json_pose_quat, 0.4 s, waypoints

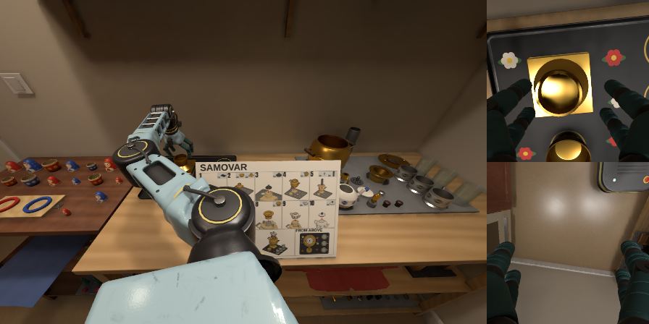R 329 -477 1085, 0 0 -100, 0 100 0, 112, tips 19 -66 131, 19 66 131, -19 66 131, -19 -66 131. L -91 805 910, 7 24 -97, 96 -29 0, 78, tips 19 47 131, 19 -47 131, -19 -47 131, -19 47 131. Base. Head 78 36. Camera 68 87 1337, 17 79 -59, 98 -21 0
{"right": {"position": [0.329, -0.477, 1.085], "rotation": [0.000, -0.001, -1.000, 0.000], "gripper": 0.112, "thumb": [0.019, -0.066, 0.131], "index": [0.019, 0.066, 0.131], "middle": [-0.019, 0.066, 0.131], "ring": [-0.019, -0.066, 0.131]}, "left": {"position": [-0.091, 0.805, 0.910], "rotation": [0.076, -0.798, -0.590, -0.101], "gripper": 0.078, "thumb": [0.019, 0.047, 0.131], "index": [0.019, -0.047, 0.131], "middle": [-0.019, -0.047, 0.131], "ring": [-0.019, 0.047, 0.131]}, "base": [0.000, 0.000, 0.000], "head": [1.362, 0.625]}

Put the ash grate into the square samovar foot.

{"right": {"position": [0.329, -0.477, 1.086]}, "left": {"position": [-0.017, 0.788, 0.926], "rotation": [0.095, -0.725, -0.675, -0.103], "gripper": 0.049, "thumb": [0.019, 0.030, 0.131], "index": [0.019, -0.032, 0.131], "middle": [-0.019, -0.032, 0.131], "ring": [-0.019, 0.031, 0.131]}}
